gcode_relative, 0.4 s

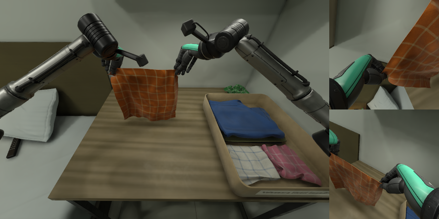R 627 -49 1074, 17 40 -90, 96 16 25, 0, tips 15 44 124, 22 51 126, 5 46 124, -13 47 122, -28 49 109. L 624 192 1073, 28 41 -87, -96 14 -24, 0, tips 12 -47 123, 21 -53 126, 2 -51 125, -13 -47 122, -28 -49 110. Base. Head 0 32. Camera 156 0 1283, 76 0 -65, 0 -100 0

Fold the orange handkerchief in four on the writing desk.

T1 G91 G1 X-30.4 Y0.7 Z-23.6 A-1.7 B2.0 C-0.2 S0.0
T2 G91 G1 X-29.6 Y-0.1 Z-24.0 A1.9 B1.5 C0.5 S0.1
